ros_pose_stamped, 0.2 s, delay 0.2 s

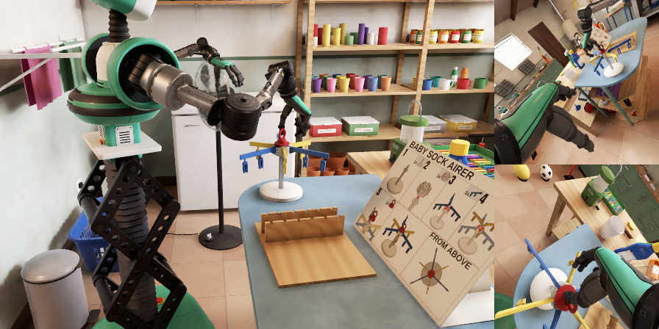R 483 -252 214, -25 4 -97, 96 -12 -26, 50, tips 16 12 124, 24 77 125, 6 77 125, -10 40 66, -22 39 60. L 494 222 306, 8 -25 -97, -33 91 -26, 96, tips 15 12 123, 21 -106 124, 4 -106 125, -13 -107 122, -28 -104 102. Base. Camera -305 -1292 585, 48 81 -35, 86 -51 -1
right_pose: {position: {x: 0.4828, y: -0.2522, z: 0.2140}, orientation: {x: -0.743, y: -0.657, z: 0.083, w: 0.098}}
right_gripper: {position: 0.0500}
right_thumb: {thumb_x: 0.0164, thumb_y: 0.0120, thumb_z: 0.1244}
right_index: {index_x: 0.0238, index_y: 0.0770, index_z: 0.1250}
right_middle: {middle_x: 0.0064, middle_y: 0.0771, middle_z: 0.1249}
right_ring: {ring_x: -0.0102, ring_y: 0.0404, ring_z: 0.0657}
right_little: {little_x: -0.0217, little_y: 0.0392, little_z: 0.0597}
left_pose: {position: {x: 0.4935, y: 0.2223, z: 0.3062}, orientation: {x: -0.171, y: 0.977, z: -0.129, w: 0.018}}
left_gripper: {position: 0.0960}
left_thumb: {thumb_x: 0.0150, thumb_y: 0.0120, thumb_z: 0.1231}
left_index: {index_x: 0.0211, index_y: -0.1057, index_z: 0.1242}
left_middle: {middle_x: 0.0040, middle_y: -0.1062, middle_z: 0.1253}
left_ring: {ring_x: -0.0125, ring_y: -0.1069, ring_z: 0.1215}
left_little: {little_x: -0.0281, little_y: -0.1044, little_z: 0.1022}
base: {forward: 0.0000, left: 0.0000, turn_left: 0.000}

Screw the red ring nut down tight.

right_pose: {position: {x: 0.4788, y: -0.2779, z: 0.2134}, orientation: {x: -0.744, y: -0.656, z: 0.083, w: 0.097}}
right_gripper: {position: 0.0424}
right_thumb: {thumb_x: 0.0142, thumb_y: 0.0201, thumb_z: 0.1245}
right_index: {index_x: 0.0238, index_y: 0.0769, index_z: 0.1250}
right_middle: {middle_x: 0.0064, middle_y: 0.0769, middle_z: 0.1248}
right_ring: {ring_x: -0.0103, ring_y: 0.0411, ring_z: 0.0656}
right_little: {little_x: -0.0215, little_y: 0.0393, little_z: 0.0597}
left_pose: {position: {x: 0.4946, y: 0.2220, z: 0.3056}, orientation: {x: -0.171, y: 0.977, z: -0.129, w: 0.018}}
base: {forward: 0.0001, left: 0.0001, turn_left: 0.001}
